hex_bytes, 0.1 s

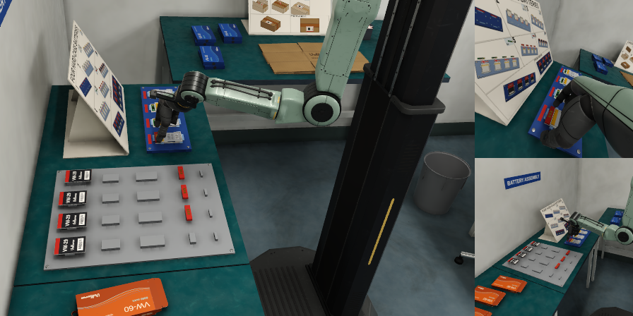R -163 852 1281, -29 96 -6, -19 0 98, 41, tips 20 15 149, 20 97 150, 8 52 90, -13 48 80. Base. Camera 911, 6 59 81, 100 -9 0

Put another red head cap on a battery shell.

7ED7747F7800800800A5D800800800800800800800800800800800800800800800
